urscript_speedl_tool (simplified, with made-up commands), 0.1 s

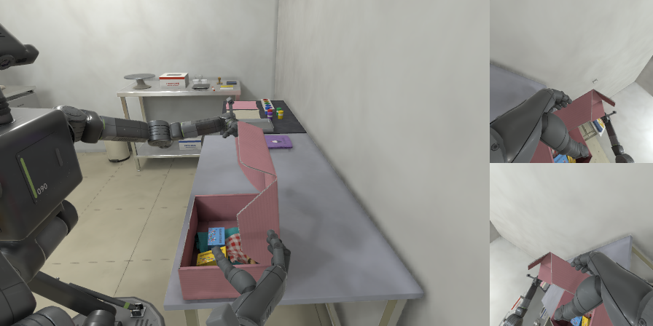R 0 344 342, -34 0 94, 94 0 34, 88, tips 15 -5 124, 21 99 125, 4 98 126, -13 99 122, -28 99 105. L -22 345 871, -26 -1 -96, -96 1 26, 88, tips 15 5 124, 21 -98 125, 4 -98 125, -12 -99 121, -28 -97 106. Base. Camera 635, 0 46 89, 100 0 0

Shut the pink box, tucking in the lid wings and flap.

right: speedl(in_tool([0.015, 0.119, 0.014, 0.00, 0.00, 0.00]), a=5)
right: rq_move(20)
right: set_thumb([0.000, 0.000, 0.000])
right: set_index([0.000, 0.000, 0.000])
right: set_middle([0.000, 0.000, 0.000])
right: set_ring([0.000, 0.000, 0.000])
right: set_little([0.000, 0.000, 0.000])
left: speedl(in_tool([0.006, -0.109, 0.017, 0.00, 0.00, 0.00]), a=5)
left: rq_move(20)
left: set_thumb([0.000, 0.000, 0.000])
left: set_index([0.000, 0.000, 0.000])
left: set_middle([0.000, 0.000, 0.000])
left: set_ring([0.000, 0.000, 0.000])
left: set_little([0.000, 0.000, 0.000])
set_base([0.000, 0.000, 0.00])
